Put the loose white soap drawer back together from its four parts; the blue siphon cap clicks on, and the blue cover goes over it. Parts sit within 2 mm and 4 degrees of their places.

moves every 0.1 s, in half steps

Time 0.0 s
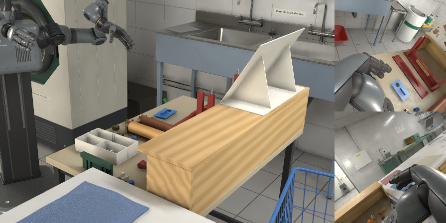C522 R366604705594534490495486401096t517487622i529606624m506607625r482607621e244619704 L445625786532556424421472446096t517513622i529394624m506393625r482393621e403638883

hold
R500494500 L500494500
R500482500e500482500 L500482500e500482500
R500466500e500466500 L500466500e500466500
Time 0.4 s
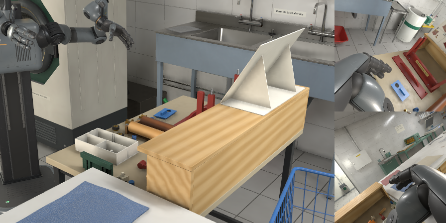C522 R366601705594534490495486401096t517487622i529606624m506607625r482607621e244617704 L446622786532556424421472446096t517513622i529394624m506393625r482393621e403636883

R497454501e500456500 L499452502e503456499
R497454501e502460501 L497454501e503460497
R500456500e502460501 L498458499e503460499
R501466498e500466500 L501466498e500466500
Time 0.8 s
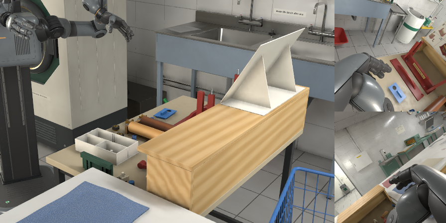C522 R366593705594534490495486401096t517487622i529606624m506607625r482607621e244608704 L445613786532556424421472446096t517513622i529394624m506393625r482393621e404627883

R500466500e500464500 L502466501e498464499
R500462500e500460500 L500462500e497460501
R500466500e498460499 L497466501e497460503
R500480500e497474501 L500480500e494474504
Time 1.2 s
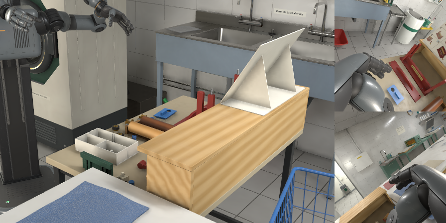C522 R366584705594534490495486401096t517487622i529606624m506607625r482607621e244600704 L445605786532556424421472446096t517513622i529394624m506393625r482393621e403619883

L500494500
R500500500
hold
hold
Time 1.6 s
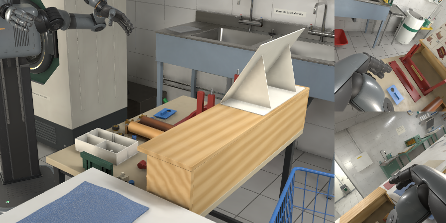C522 R366585705594534490495486401096t517487622i529606624m506607625r482607621e244599704 L445605786532556424421472446096t517513622i529394624m506393625r482393621e403618883

hold
B503500500
B510500501
B519500503
B529500505
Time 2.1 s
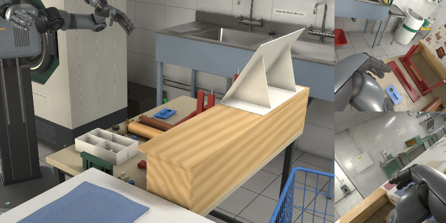C522 R368584702594534491495486401096t517487622i529606624m506607625r482607621e246599700 L447604784532556423421472446096t517513622i529394624m506393625r482393621e404618880

B539500506
B548500507
B554500508
B559501509
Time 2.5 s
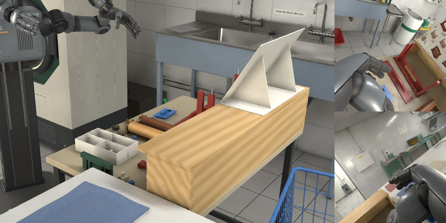C522 R379584685594534492497486401096t517487622i529606624m506607625r482607621e257599682 L457605768534556424422472444096t517513622i529394624m506393625r482393621e412618864

B563501509
B567501509
B569501508
B569501509
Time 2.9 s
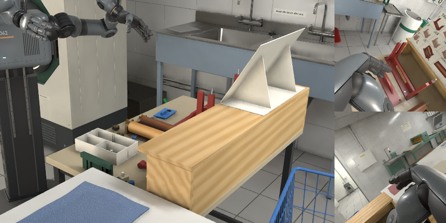C522 R396584662594534495500486401096t517487622i529606624m506607625r482607621e274599655 L471605748536556425424472442096t517513622i529394624m506393625r482393621e424618842

B567500508
B565500507
B560500508
B555501509
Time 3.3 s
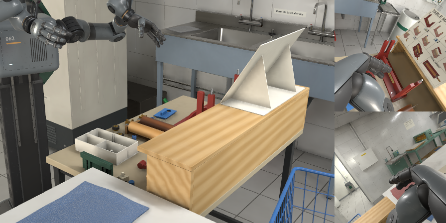C522 R413585639594534497502486401096t517487622i529606624m506607625r482607621e291599630 L486605726538556426425472440096t517513622i529394623m506393625r482393621e436618820

B548501508
B540500505
B531500502
B522500502
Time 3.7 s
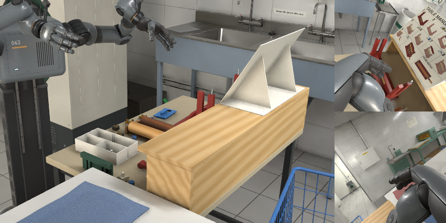C522 R425585625594534499504486401096t517487622i529606623m506607625r482607621e302599614 L496605713539556427426472439096t517513622i529394624m506393625r482393621e444618806

B512500502
hold
hold
hold
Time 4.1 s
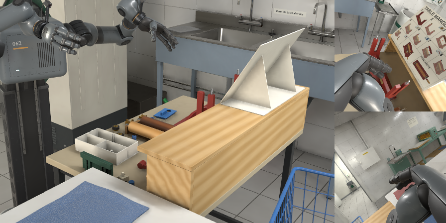C522 R426585623594534499504486401096t517487622i529606623m506607625r482607621e304599611 L498605711539556427426472439096t517513622i529394624m506393625r482393621e446618804

hold
hold
hold
Lr500501500
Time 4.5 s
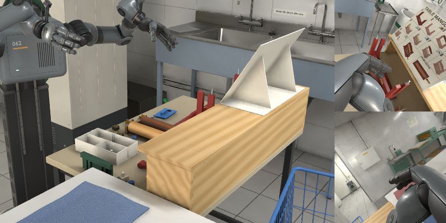C522 R426584623594534499504486401096t517487622i529606624m506607625r482607621e304599611 L497605712539556427426472439096t517513622i529394624m506393625r482393621e446618804

Lr502518501
Lr504547491
Lr505563462
Lr503547446
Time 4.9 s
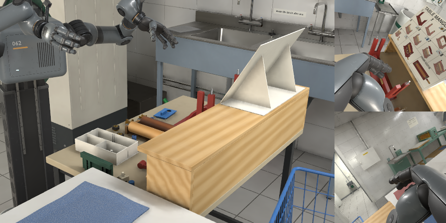C522 R426584623594534499504486401096t517487622i529606623m506607625r482607621e304599611 L497605712539556427426472439096t517513622i529394624m506393625r486439612e446618804

hold
hold
Lr500500494
L500502500
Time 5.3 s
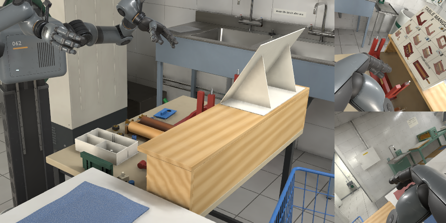C522 R426584623594534499504486401096t517487622i529606623m506607625r482607621e304599611 L497605712539556427426472439096t517513622i529394624m506393625r487460568e446618804

L502512490503506499500
L502526479504512500500t500498501i500502501m500502500
L504538469505518498500t500493502i499507501m500508500
L508550462508524497500t500489502i499511501m500512500
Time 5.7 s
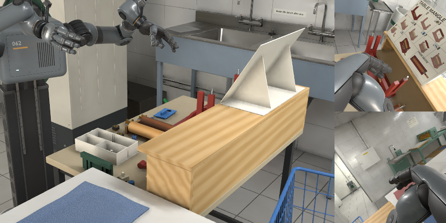C522 R426584623594534499504486401096t517487622i529606623m506607625r482607621e304599611 L498610708534558426421474444096t517511623i529397624m506396625r487460567e445619804

L509560454508530497500t500490501i499512500m500512500
L509566447508532497500t500488500i499511500m500512500
L508568445509532495500t500490500i499512500m500512500
L509570443509534493500t500490500i499512500m500512500
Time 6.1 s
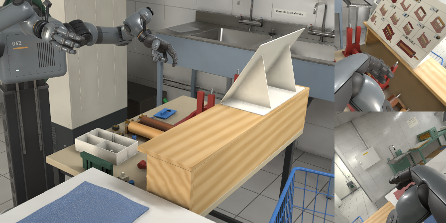C522 R426584623594534499504486401096t517487622i529606623m506607625r482607621e304599611 L499624696517562424410479462069t517497624i527412625m506411625r487460567e446619804

L509572443509534493500t500488500i499512500m500512500
L509572443508534492500t500489500i499512500m500512500
L509570443508534492500t500490500i499510500m500511500e526482481
L511570444508532492500t500491500i500505500m500505500e531476478
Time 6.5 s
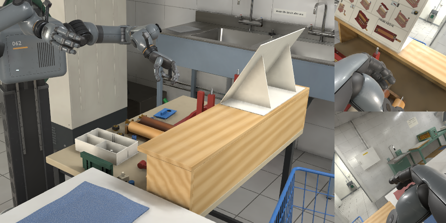C522 R426584623594534499504486401096t517487622i529606624m506607625r482607621e304599611 L500639684501567425402486486041t517484624i526427625m506426625r487460567e450617801

L510572446506532492500t500500499i500501500m500501500e533474473
L509574443506534492500t500494499i500505499m500504499r500500499e538478462
L510572441507534490500t500499500i500502500m500502500r500499500e543472455
L509572443505532489500t500496500i500501500m500502500r500500501e544474449
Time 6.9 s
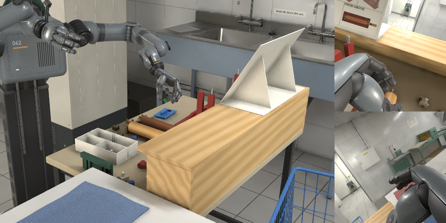C522 R426584623594534499504486401096t517487622i529606623m506607625r482607621e304599611 L501656671487571431401492511032t517479623i526431624m506430624r487460566e459611792

Re500500500 L511570448502530490500t500493499i500503499m500503499r500500499e539488449
L513564454502528490500t501482496i499508498m500509497r500500497e532514451
L512556462503522493500t500499500i500500501m500501500r500501500
L507550468502518494500i500496501m500497501r500500501
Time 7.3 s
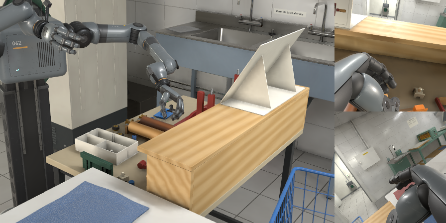C522 R426584623594534499504486401096t517487622i529606624m506607625r482607621e304599611 L502670661477573436405497531015t518467621i525436623m506436623r487460565e465613782

L503542477501514494500t499509502
L503532484500510496500
L501518492
hold
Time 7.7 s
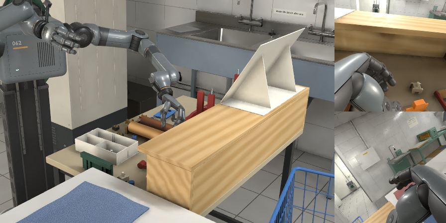C522 R426584623594534499504486401096t517487622i529606623m506607625r482607621e304599611 L502677657474574438408500539029t517476623i526430625m506430624r487460566e466620779

hold
hold
hold
L492506488500502500500
L485512474
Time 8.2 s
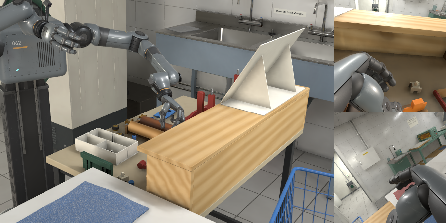C522 R426584623594534499504486401096t517487622i529606623m506607625r482607621e304599611 L501678656473574439408500540030t517476623i526430625m506430624r487460566e467621778

L479518463502502501500
L474524459502502501500t500497500i500502500m500502500
L476532459t500496500i500501500m500501500
L482538466t501490498i500504499m500504499r500500498
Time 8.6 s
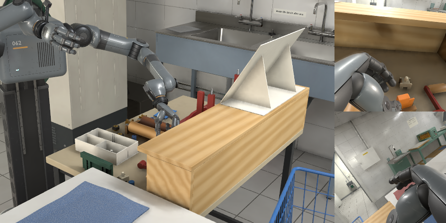C522 R426584623594534499504486401096t517487622i529606624m506607625r482607621e304599611 L496684647472575439409499540026t517473623i526431625m506431624r487460566e467629772

L487534470499500502500t500497500i500504500m500504500r500500501
L488530477t500497500i500502500m500501500r500501500
L490522483t500493498i500504499m500504499r500500498
L492514488t500499500i500503500m500503500r500500501
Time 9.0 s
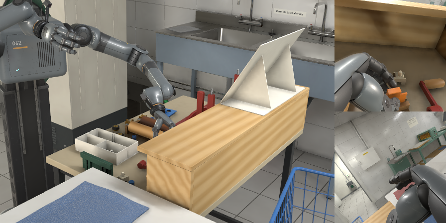C522 R426584623594534499504486401096t517487622i529606624m506607625r482607621e304599611 L494689642472574439409499541015t517467622i525435624m506435624r487460565e466635767

L499506493t500499501i500503501m500504501r500500501
Lt500501502i500502501m500503501
Lt500499501i500504500m500504500
L499500502t500496500i499506500m500505500
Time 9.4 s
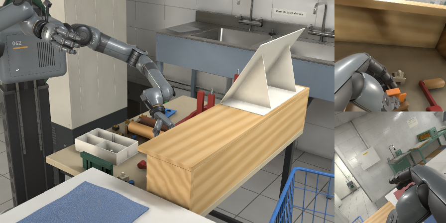C522 R426584623594534499504486401096t517487622i529606623m506607625r482607621e304599611 L494690641472574439409499541011t517467624i525439625m506439624r487460567e466636766

Lt500495500m500505500
Lt500499500i500505500m500499500
Lt501493498i500503499m500503499r500500499
Lt502484494i499507497m500507496r500500497
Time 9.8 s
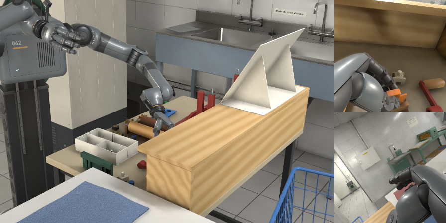C522 R426584623594534499504486401096t517487622i529606624m506607625r482607621e304599611 L494690642472574439409499540009t517466624i524442625m506440625r487460566e466636766

L500498500t503476490i499510495m500512494
L500484500i499512495r500500497
L497468501t502478491i499513495r500500497
L485456504500502500500m500511495r500500497
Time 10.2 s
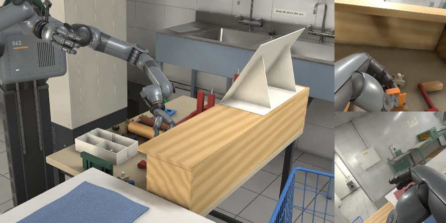C522 R426584623594534499504486401096t517487622i529606623m506607625r482607621e304599611 L493686642472574439409499541006t517464623i525441625m506441624r487460562e467634767

L469450511500504500500r500500497
L448454519500506500500r500500497
L428462530500508500500e493472543
L417468536500510500500r500499497e488470547
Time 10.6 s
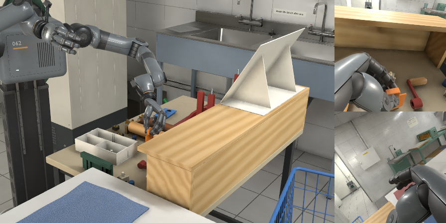C522 R426585623594534499504486401096t517487622i529606624m506607625r482607621e304599611 L481676648470574440410499544006t517464623i525441625m506441624r487460559e466628774

L413472537500510500500e487468545
L411478536500510500500e485472539
L408484537500512500500r500499499e483476540
L410488538502512501500
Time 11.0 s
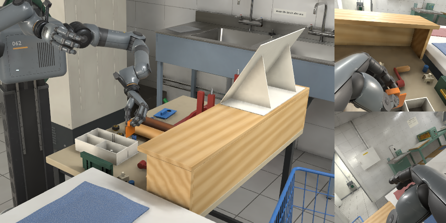C522 R426584623594534499504486401096t517487622i529606623m506607625r482607621e304599611 L462672656466574442414500551006t517464623i525441625m506441624r487459557e463622783

L412492538502510501500
L420498535500508500500
L428504530500508500500
L441514525500508500500
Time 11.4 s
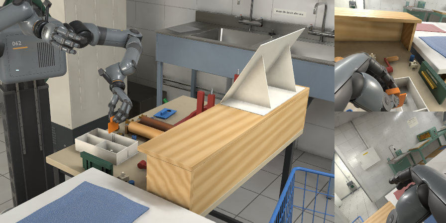C522 R426584623594534499504486401096t517487622i529606623m506607625r482607621e304599611 L446671664463575445417500556006t517464623i525441625m506441624r487458557e459621790

L455520520500506500500
L470524513502504501500
L486526507
L495516502
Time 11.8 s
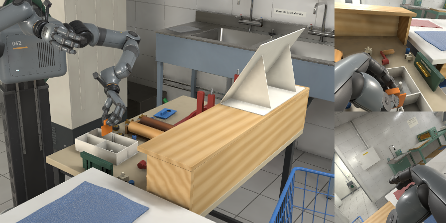C522 R426584623594534499504486401096t517487622i529606623m506607625r482607621e304599611 L440677666461575446418499558006t517464623i525441625m506441624r487458557e456624793

hold
L500500500
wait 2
L504500502496500498500
L507502503493498497500
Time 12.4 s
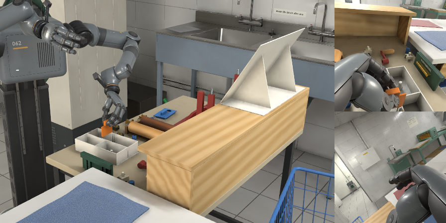C522 R426584623594534499504486401096t517487622i529606623m506607625r482607621e304599611 L440677666462574445418500558006t517464623i525441625m506441624r487458557e455624793

L506504502493498497500
L502506501
L500510500
L500510500
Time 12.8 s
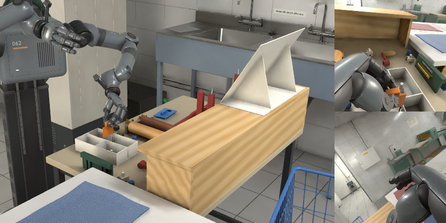C522 R426584623594534499504486401096t517487622i529606623m506607625r482607621e304599611 L441678666463573442418503557006t517464623i525441625m506441624r487458557e453627795

L500512500
L500512500
L500512500
L500510500
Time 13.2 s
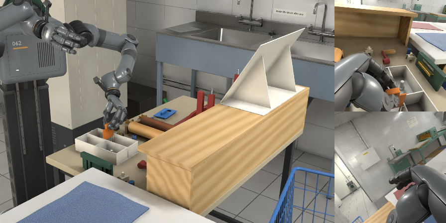C522 R426584623594534499504486401096t517487622i529606623m506607625r482607621e304599611 L441680666463573442418503557006t517464623i525441625m506441624r487458557e453628794

L500510500
L500512500
L499512502e490514502
L499512502e490514502
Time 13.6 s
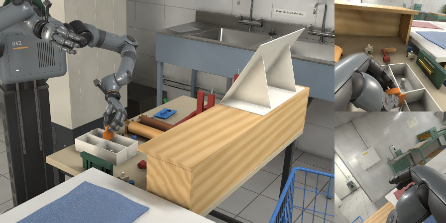C522 R426584623594534499504486401096t517487622i529606624m506607625r482607621e304599611 L441683666463573442418503557006t517464623i525441625m506441624r487458557e451630795

L499512502e491514501
L500510500e491514501
L500512500e491514501
L497512501e491512501
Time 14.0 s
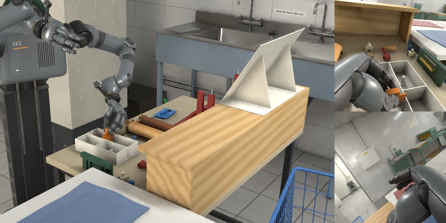C522 R426584623594534499504486401096t517487622i529606624m506607625r482607621e304599611 L441685666463573442418503557006t517464623i525441625m506441624r487458557e450633795

L497510501
L500512500
L500512500
L500512500
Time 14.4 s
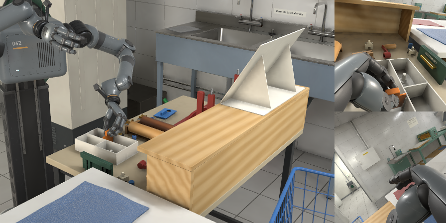C522 R426584623594534499504486401096t517487622i529606623m506607625r482607621e304599611 L441688666463573442418503557006t517464623i525441625m506441624r487458557e449635795

L500510500
L500510500e493510501
L499512502e488514502
L499510502e491510501
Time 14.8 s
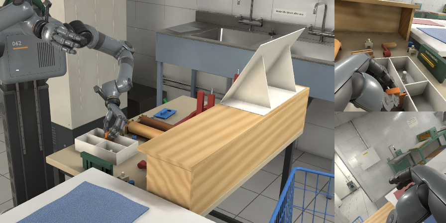C522 R426584623594534499504486401096t517487622i529606623m506607625r482607621e304599611 L441690666463573442418504557006t517464623i525441625m506441624r487458557e447637795

L500500500e503498499
L502498501
hold
L500500500
